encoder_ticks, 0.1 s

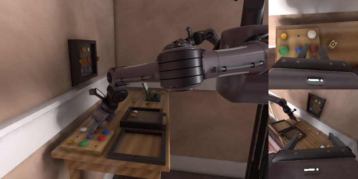R joints 120 137 -73 135 -63 41 -116, 334 -381 350, 80 48 -36, 59 -74 31, 110. L joints 86 32 -99 82 -51 -22 -56, 660 115 33, 54 -10 -84, -18 -98 0, 39. Torso joints 608. Base. Camera 368 771 383, 17 -95 -25, -98 -17 0
3415,3610,1220,3587,1333,2510,727,110,3022,2414,926,2984,1463,1793,1408,39,608,0,0,2048

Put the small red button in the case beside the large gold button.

3415,3610,1220,3587,1333,2510,727,110,3022,2413,926,2983,1462,1793,1408,0,608,0,0,2048
